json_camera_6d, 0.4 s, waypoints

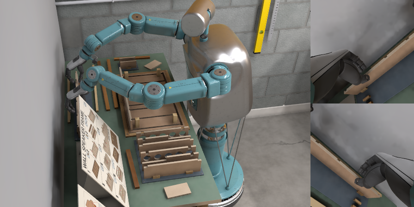R -412 -123 1979, -2 79 61, -98 10 -16, 20, tips 15 30 125, 21 64 126, 4 64 125. L -369 24 1789, -1 79 61, 98 -10 15, 20, tips 15 -29 125, 21 -64 125, 4 -64 126. Base. Camera 1197, 1 -79 -61
{"right": {"position": [-0.412, -0.123, 1.979], "rotation": [0.185, 0.599, -0.779, -0.983, 0.100, -0.156], "gripper": 0.020, "thumb": [0.015, 0.030, 0.125], "index": [0.021, 0.064, 0.126], "middle": [0.004, 0.064, 0.125]}, "left": {"position": [-0.369, 0.024, 1.789], "rotation": [-0.183, -0.603, 0.776, 0.983, -0.103, 0.152], "gripper": 0.020, "thumb": [0.015, -0.029, 0.125], "index": [0.021, -0.064, 0.125], "middle": [0.004, -0.064, 0.126]}, "base": [0.000, 0.000, 0.000]}

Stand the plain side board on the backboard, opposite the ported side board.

{"right": {"position": [-0.413, -0.106, 1.993], "rotation": [0.184, 0.602, -0.777, -0.983, 0.094, -0.160], "gripper": 0.019, "thumb": [0.015, 0.029, 0.125], "index": [0.022, 0.063, 0.126], "middle": [0.004, 0.064, 0.125]}, "left": {"position": [-0.369, 0.041, 1.803], "rotation": [-0.182, -0.610, 0.771, 0.983, -0.091, 0.160], "gripper": 0.020, "thumb": [0.015, -0.029, 0.125], "index": [0.021, -0.064, 0.125], "middle": [0.004, -0.063, 0.126]}, "base": [0.000, 0.000, 0.000]}
